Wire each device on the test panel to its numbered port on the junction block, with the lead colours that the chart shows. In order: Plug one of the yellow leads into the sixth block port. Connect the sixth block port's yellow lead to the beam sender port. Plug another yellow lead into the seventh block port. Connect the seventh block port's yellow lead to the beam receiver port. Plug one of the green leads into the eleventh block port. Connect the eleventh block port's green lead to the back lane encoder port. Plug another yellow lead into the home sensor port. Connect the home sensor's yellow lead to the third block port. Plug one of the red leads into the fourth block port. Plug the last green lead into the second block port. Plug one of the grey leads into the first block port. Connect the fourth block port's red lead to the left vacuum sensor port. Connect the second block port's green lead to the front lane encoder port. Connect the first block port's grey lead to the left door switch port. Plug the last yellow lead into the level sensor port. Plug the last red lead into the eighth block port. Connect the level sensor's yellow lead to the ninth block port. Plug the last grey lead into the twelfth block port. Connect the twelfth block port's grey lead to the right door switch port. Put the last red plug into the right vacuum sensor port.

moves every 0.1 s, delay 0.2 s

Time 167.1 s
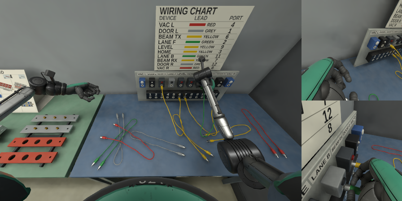C546 R581603382492583556600509500003t516534606i518558608m507545563r490543556l478542551e571590276 L426594348573565480477495403011t517472606i517434608m506457574r490460566l478461560e380563251 E500545

R500499501
R500499497
R500499496t505518489
Rt504514492i503485490
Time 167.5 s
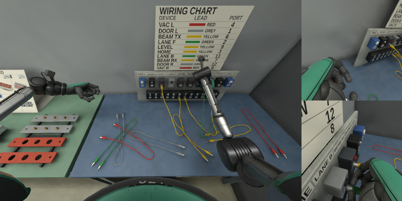C546 R581603383492583556600509501002t516534606i519557609m507545563r490543556l478542551e571591276 L426595347573565480477495403011t517472606i517434608m506457574r490460566l478461560e380563250 E500545

hold
Rt503516490i504484488
Rt503518489i504482487
hold
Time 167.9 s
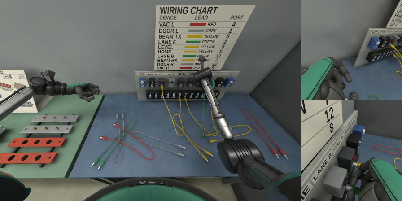C546 R581603382492583556600509501002t518534607i519557609m507545563r490543556l478542551e571591275 L426595347573565479477495403011t517472606i517434608m506457574r490460566l478461560e380563250 E500545

Rt503517490i504483488
Rt501509496i502491495
Rt500499500i500499500
Ri500501500
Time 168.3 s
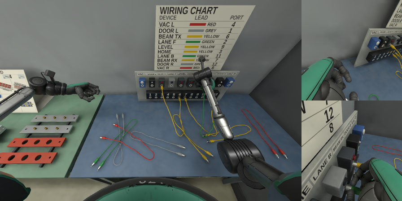C546 R581603382492583556600509501002t518534607i518557609m507545563r490543556l478542551e571591275 L426595347573565479477495403011t517472606i517434608m506457574r490460566l478461560e380563250 E500545

Rt500498500i499502500
Rt500497500i500503499
Rt500496500i499505499m500500501r500500501l500500501
Rt499495500i499507500m500499505r500500503l500498504
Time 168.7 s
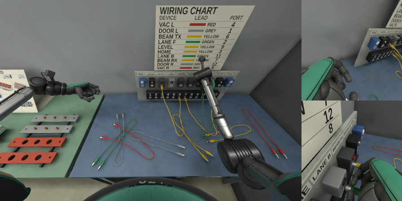C546 R581603382492583556600509501005t518532607i518559609m507545563r490543556l478542551e571591275 L426595347573565480477495403011t517472606i517434608m506457574r490460566l478461560e380563250 E500545

R501500500t500498500i500505500m500499506r500499503l500499503
Rm500500506r500498506l501498505
R500500500m499500506r500499504l501500503
Rm499500505r500500504l500500503
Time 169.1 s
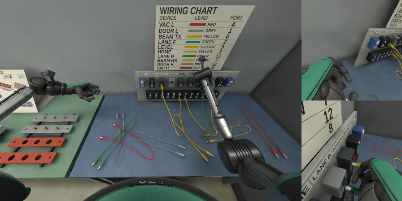C546 R581603382492583556600509501012t517528607i518565608m507544568r490542559l478540554e571591275 L426595347573565480477495403011t517472606i517434608m506457574r490460566l478461560e380563250 E500545

Rr500500502l500500502
R500500500m500500502r500500502
Rr500500502l501500501
Rl501500501
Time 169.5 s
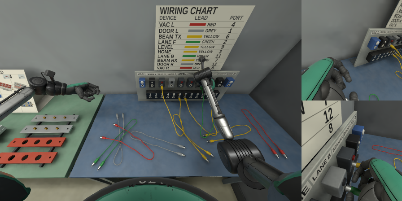C546 R581603382492583556600509501012t518528607i518566608m506544574r490541564l478540558e571591275 L426595347573565480477495403011t517472606i517434608m506457574r490460566l478461560e380563250 E500545

R500500500r500499501
Rl500499501
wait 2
R500501498
R499503494t500501500i500499500
R499503493t500505500i500495500
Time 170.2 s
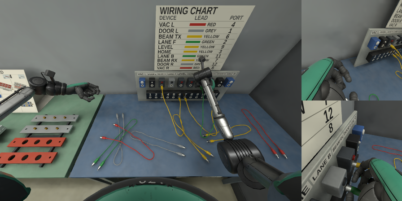C546 R581603381492583556600509501012t518528607i518566608m506544574r490540566l479539560e571591275 L426595347573565480477495403011t517472606i517434608m506457574r490460566l478461560e380563250 E500545

hold
Ri500494500
Ri501494500
Rt500501500i501494500
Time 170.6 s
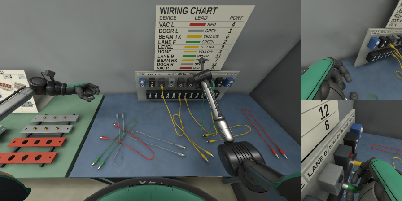C546 R581604380492583556600509501005t518533607i518561608m506544574r490540566l479539560e572592273 L426595347573565480477495403011t517472606i517434608m506457574r490460566l478461560e380563250 E500545

Ri500499499
Rt501505496i501493495m500500499r500500499l500501499
R499500500t501512492i502487491m500500497r500500497l501500497
Rt502517490i504483489l501500497
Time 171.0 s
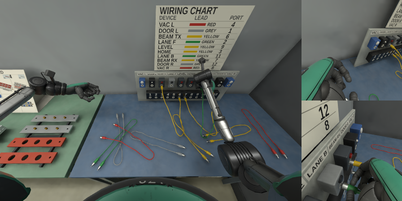C546 R581604380492583556600509501002t518533606i518558608m506544574r490540566l479539559e572592273 L426595347573565480477495403011t517472606i517434608m506457574r490460566l478461560e380563250 E500545

Rt501516491m500500497r500500497l501501497
Rt502517490i500482488m500500497r500500497l501500497
Rt503518489m500500497r500500497l500500498
Rt503514492i503486492m500500497r500500497l500500498
